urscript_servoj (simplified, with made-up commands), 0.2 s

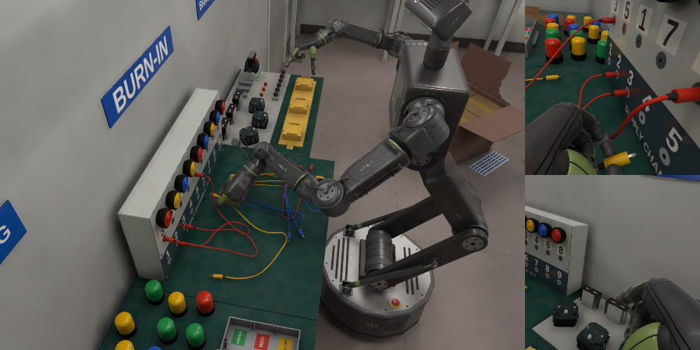R joints -4 71 16 110 106 -52 -2, 446 -326 235, 13 55 -83, 92 25 31, 72, tips 15 -12 123, 16 105 124, 6 44 75, -10 40 66, -21 39 60. L joints 50 30 -64 80 2 -90 150, 634 288 52, 68 2 -73, 2 -100 -1, 0, tips 17 -35 106, 19 -56 108, 7 -45 62, -10 -43 56, -22 -42 50. Torso joints 403. Base. Camera 300 1200 1030, 14 -73 -67, -98 -20 1
right: servoj([-0.0780, 1.2315, 0.2797, 1.9204, 1.8458, -0.9139, -0.0278])
right: rq_move(64)
right: set_thumb([0.015, -0.012, 0.123])
right: set_index([0.016, 0.105, 0.124])
right: set_middle([0.006, 0.044, 0.075])
right: set_ring([-0.010, 0.040, 0.066])
right: set_little([-0.021, 0.039, 0.060])
left: servoj([0.8810, 0.5299, -1.1144, 1.3953, 0.0300, -1.5701, 2.6179])
left: rq_move(254)
left: set_thumb([0.017, -0.035, 0.106])
left: set_index([0.019, -0.056, 0.108])
left: set_middle([0.007, -0.045, 0.062])
left: set_ring([-0.010, -0.043, 0.056])
left: set_little([-0.022, -0.042, 0.050])
set_torso([0.403])
set_base([0.000, 0.000, 0.0000])

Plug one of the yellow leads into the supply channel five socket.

right: servoj([-0.0805, 1.2291, 0.2800, 1.9208, 1.8447, -0.9131, -0.0297])
right: set_index([0.016, 0.106, 0.124])
left: servoj([0.9022, 0.4902, -1.1386, 1.2841, 0.0304, -1.4967, 2.6254])
left: rq_move(255)
left: set_thumb([0.019, -0.051, 0.097])
left: set_index([0.021, -0.042, 0.098])
left: set_ring([-0.011, -0.042, 0.056])
set_torso([0.404])
set_base([0.000, 0.000, 0.0002])
